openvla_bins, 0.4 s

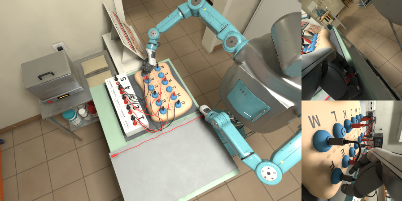R -43 -193 1157, -59 56 58, 39 82 -41, 17, tips 15 24 124, 15 70 126, 6 43 71. L 317 95 1106, 3 45 89, 41 81 -42, 1, tips 18 -34 106, 19 -57 107, 7 -43 70. Base. Camera 1896, -3 -45 -89

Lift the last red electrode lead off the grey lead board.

130 124 121 128 128 128 46 128 128 128 128 128 128 128 127 129 128 128 128 128 128 128 0 128 127 127 128 128 128 128 128 125 128 128 128
